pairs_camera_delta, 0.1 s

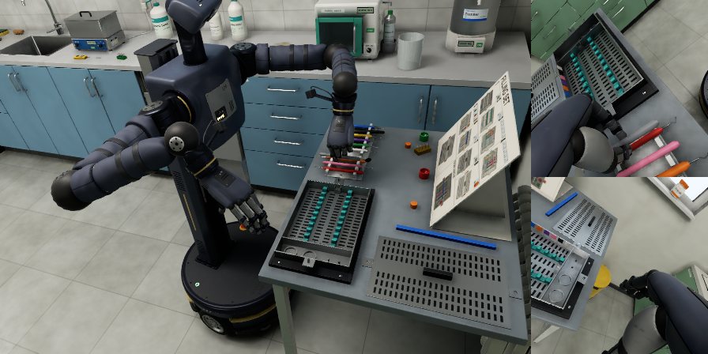R -52 89 915, 12 78 61, 85 23 -47, 96, tips 15 -12 123, 21 106 124, 4 106 125, -13 107 122, -28 104 102. L 225 -70 1255, 22 59 77, 31 -80 52, 0, tips 15 -36 124, 16 -57 126, 6 -44 66, -10 -42 59, -22 -41 53. Base. Camera 1707, -13 -78 -61

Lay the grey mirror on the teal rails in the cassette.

R: position x=+0 y=-1 z=+0 | L: position x=-19 y=+33 z=-37 rotation rx=+1.1 ry=+0.0 rz=-1.1 thumb thumb_x=+1 thumb_y=-7 thumb_z=-2 index index_x=+1 index_y=+7 index_z=-2 middle middle_x=+0 middle_y=+0 middle_z=+0 ring ring_x=+0 ring_y=+0 ring_z=+0 little little_x=+1 little_y=+0 little_z=+0 | base forward=+0 left=+0 turn_left=+0.0
